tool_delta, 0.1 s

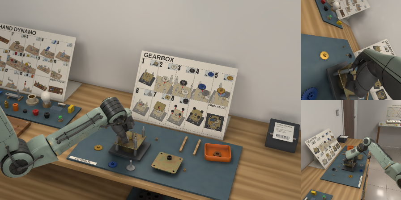R -50 1016 1349, 33 94 8, -13 -4 99, 4, tips 22 40 129, 24 73 131, 8 52 82, -13 49 73. Camera 1944, 2 53 85, 100 -4 0

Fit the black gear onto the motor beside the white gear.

R500500500500500500501t500499500i500500500m500500505r500499504
